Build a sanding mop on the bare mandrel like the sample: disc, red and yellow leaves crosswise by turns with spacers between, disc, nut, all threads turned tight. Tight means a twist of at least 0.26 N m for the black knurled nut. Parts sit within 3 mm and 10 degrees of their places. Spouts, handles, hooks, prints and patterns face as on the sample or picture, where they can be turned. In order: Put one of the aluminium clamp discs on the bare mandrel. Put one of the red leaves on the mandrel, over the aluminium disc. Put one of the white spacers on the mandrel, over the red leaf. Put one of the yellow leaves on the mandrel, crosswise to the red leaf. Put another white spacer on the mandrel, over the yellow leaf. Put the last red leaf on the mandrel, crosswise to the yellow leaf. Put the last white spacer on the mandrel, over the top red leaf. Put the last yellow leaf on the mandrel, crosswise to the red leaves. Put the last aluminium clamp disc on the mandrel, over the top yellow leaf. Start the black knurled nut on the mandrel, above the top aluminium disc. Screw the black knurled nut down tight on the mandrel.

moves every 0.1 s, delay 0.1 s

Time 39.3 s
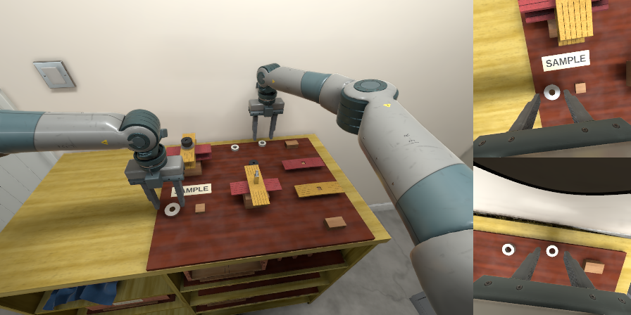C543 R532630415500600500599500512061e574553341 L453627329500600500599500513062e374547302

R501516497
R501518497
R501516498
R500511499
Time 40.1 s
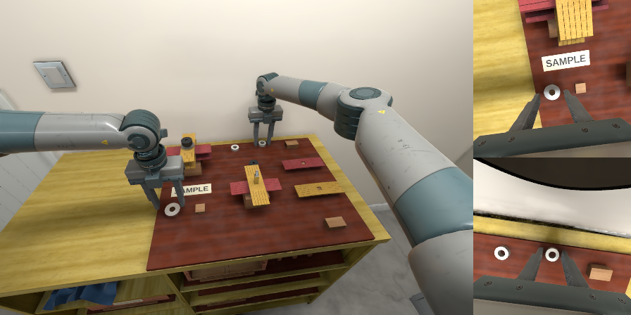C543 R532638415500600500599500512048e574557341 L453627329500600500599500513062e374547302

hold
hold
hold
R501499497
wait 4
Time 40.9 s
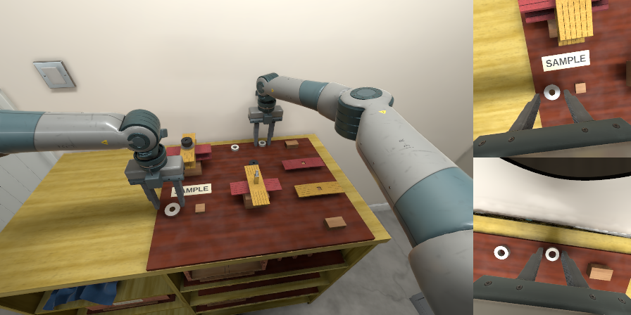C543 R532638414500600500599500512048e574557341 L453627329500600500599500513062e374547302

R500498499500500500482
hold
hold
R500499498
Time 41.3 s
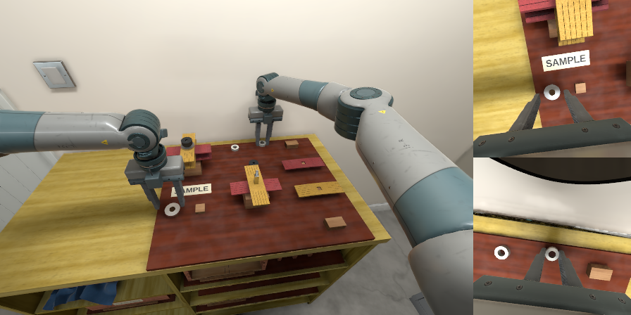C543 R532638415500600500599500512033e574557341 L453627329500600500599500513062e374547302

R500498496
R500496493500501500500
R499491487500504500500
R497484477500507501500e519486497
R494476465500511501500
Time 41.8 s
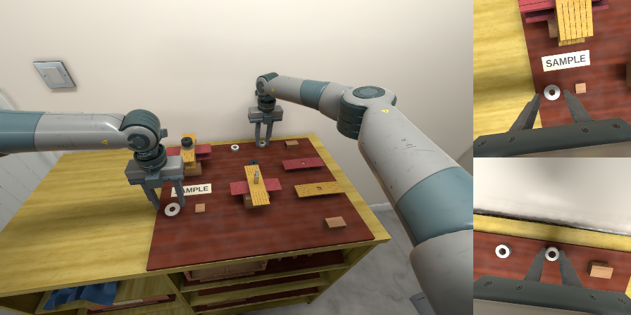C543 R532637413500600500599500511033e576556340 L453627329500600500599500513062e374547302

R492468454500514501500
R490464445499516500500
R489461440499518500500 L500499499
R489461438499519500500
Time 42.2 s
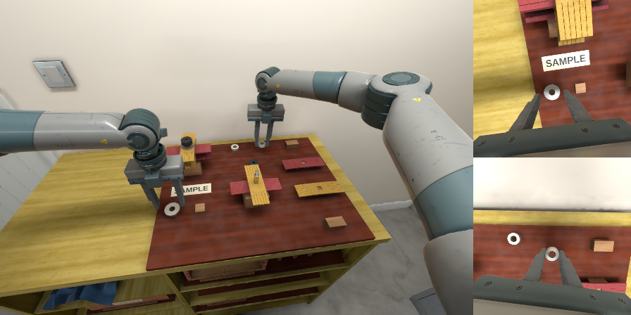C543 R529628400500600501600500497033e587547338 L453627329500600500599500513062e373547302

R489461437499519500500
R489461436498519501500e519470489
R488461435498519501500
R488462435499519500500
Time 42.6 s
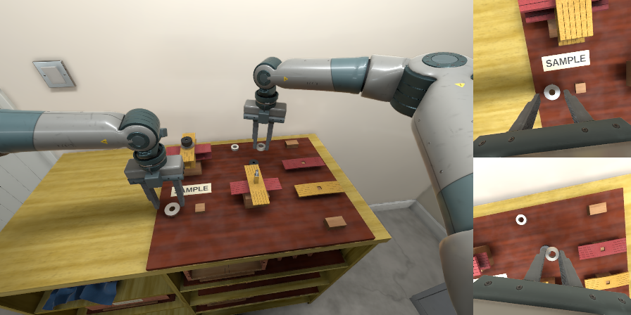C543 R525615381500600501597500476033e596537334 L453627329500600500599500513062e373547302

R488464434499519500500
R488468434499519500500
R488473434499519500500
R489482440499517500500e499480494
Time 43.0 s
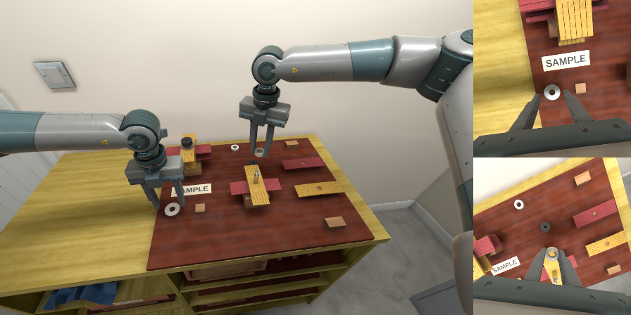C543 R521604360500600501590501456033e601528330 L453627329500600500599500513062e373548302

R491493450499514500500e498485496
R493502464498510500500
R496507479499507500500
R498508490
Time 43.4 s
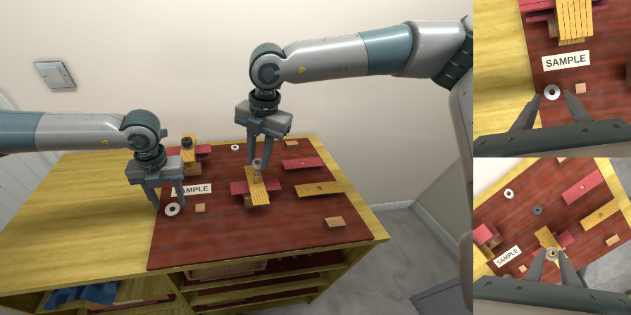C543 R518600343500600501581500441033e601522328 L453627329500600500599500513062e374548302

hold
hold
hold
hold
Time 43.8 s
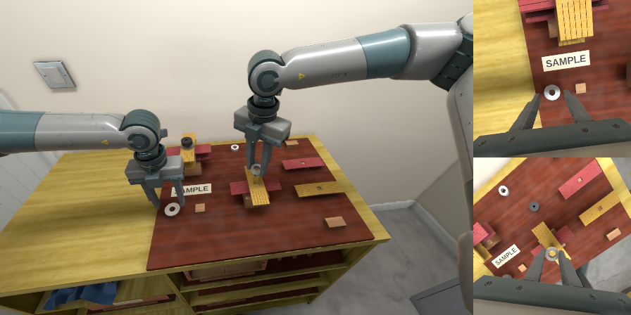C543 R517603341500600500579500438033e600523329 L453627329500600500599500513062e373548302

R501503501
R502507502
R502512502
R501514501
R500517500
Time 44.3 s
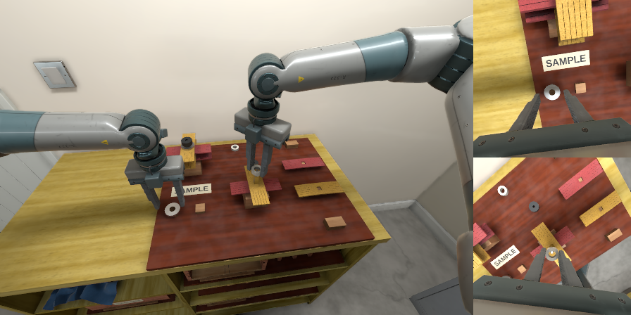C543 R518605341500600500579500439033e601524329 L453627329500600500599500513062e374547302

R500519499
R500522499
R500523499
R500520499
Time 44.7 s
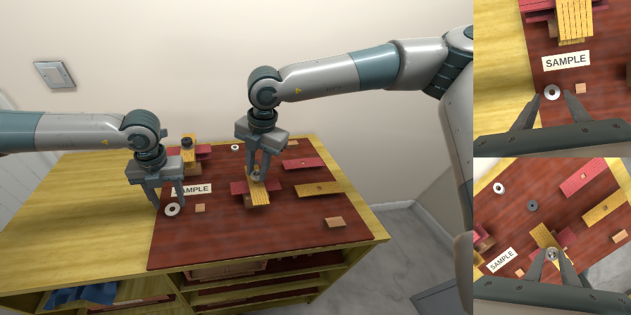C543 R518611342500600500579500438033e600528330 L453627329500600500599500513062e374547302

R500515498
R500508499
hold
hold
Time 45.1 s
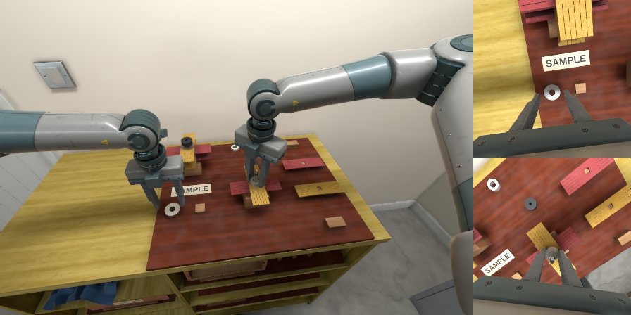C543 R517617342500600500579500439033e600531331 L453627329500600500599500513062e373547302

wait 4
R501500500
hold
hold
R500500499
hold
hold
R500500499500500500528
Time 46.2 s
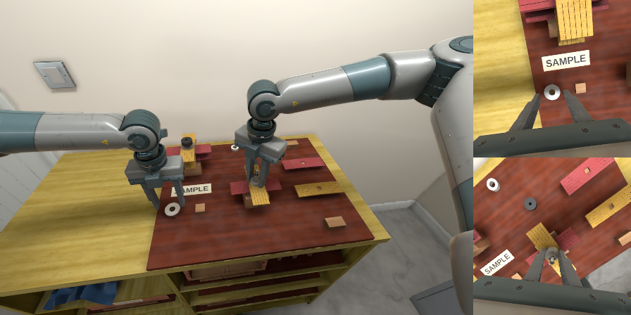C543 R518617342500600500579500438033e600532332 L453627329500600500599500513062e374548302

hold
hold
hold
R500497499
R500493499
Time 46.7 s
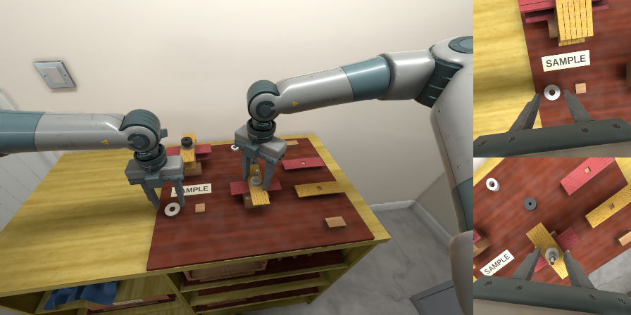C543 R518617342500600500579500438061e600532331 L453627329500600500599500513062e374547302

R504488501500501500500e503493497
R510484505500504500500e509491494
R521483513500508500500e519491490
R533485522500513500500
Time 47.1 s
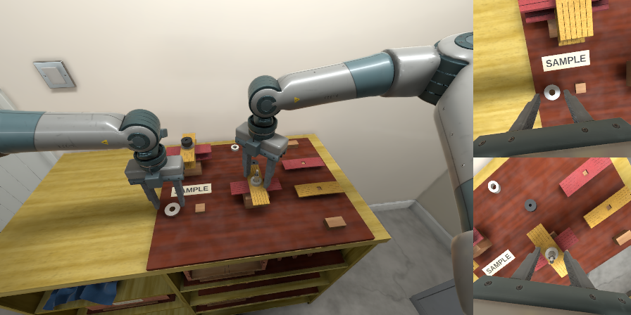C543 R519614342500600500578500437061e601530331 L453627329500600500599500513062e374547302

R545492530500518500500
R553500535500521500500
R557507538500522500500
R558511539500523500500e533513484
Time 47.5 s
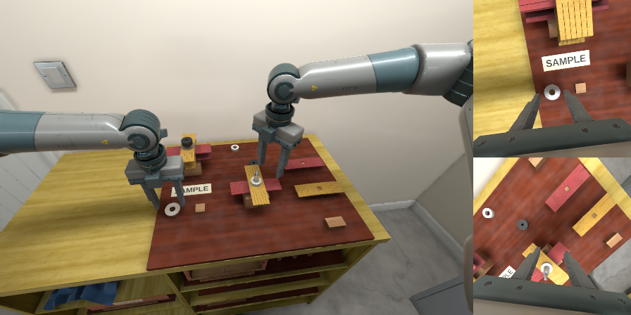C543 R531611351500600500566500425061e611530326 L453627329500600500599500513062e373548302

R558513539501523500500e529513485
R558515539501523500500e524513487
R557517538501523500500
R555519537501522499500
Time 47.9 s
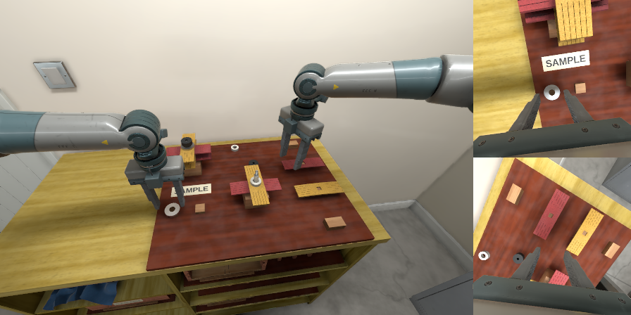C543 R550616364499600499544500410061e622534320 L452627329500600500599500513062e373548302

R550520534501521499500
R542521528501518499500
R531518520500514500500
R520514513500509500500
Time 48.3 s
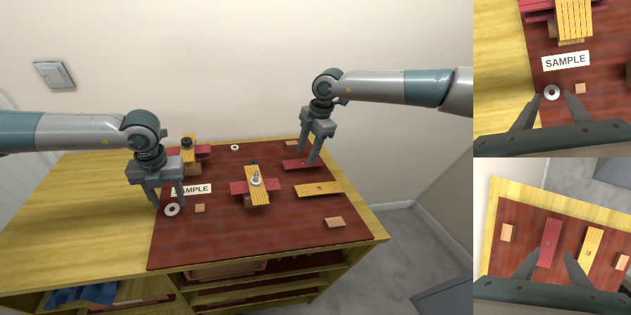C543 R565622375500600500524500403061e627539317 L452627329500600500599500513062e373548302

R511509506501506499500
R504504502501503499500
hold
hold
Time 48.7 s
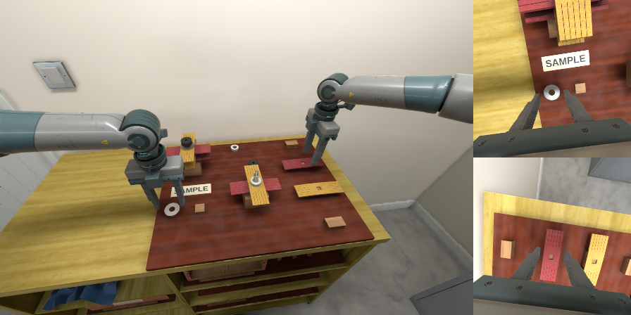C543 R572627379500600500512500401061e628542317 L452627329500600500599500513062e373548302

hold
hold
hold
R498498499
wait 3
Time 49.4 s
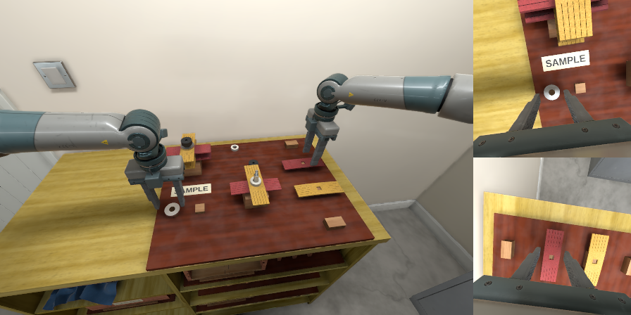C543 R572627380500600500512500401061e628542317 L452627329500600500599500513062e373548302

hold
R500503498
R500509498
R500515498
R500518498e496506504
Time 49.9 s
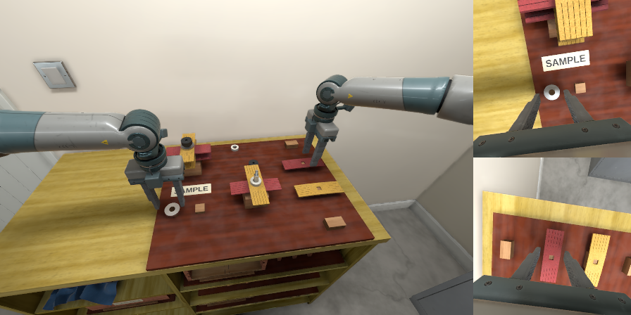C543 R572628379500600500512500401061e628542317 L452627329500600500599500513062e373548302

R500516498
R500511499
hold
hold
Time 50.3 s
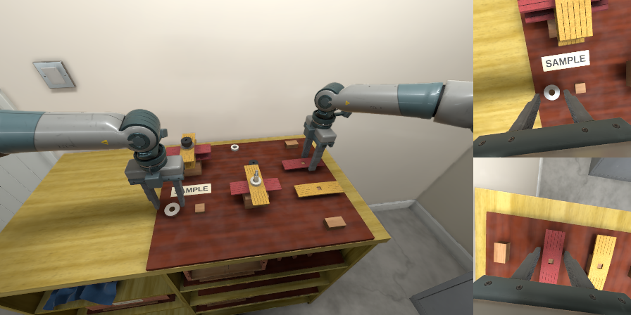C543 R572633379500600500512500401061e627544318 L452627329500600500599500513062e373547302

hold
hold
R499499499500500500489
hold
hold
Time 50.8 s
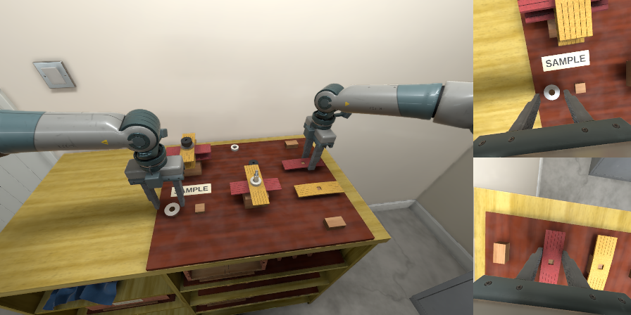C543 R572634379500600500512500401050e627544318 L452627329500600500599500513062e373547302

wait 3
R500499498500500500497
hold
hold
R500498499
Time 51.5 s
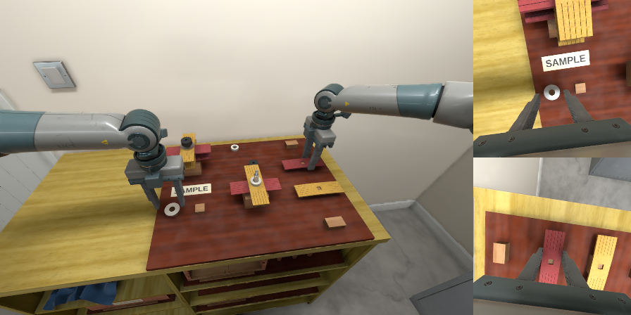C543 R572634379500600500512500401048e627544318 L452627329500600500599500513062e373547302

R500496499
R499494499
R497487497
R493478494
R486468489
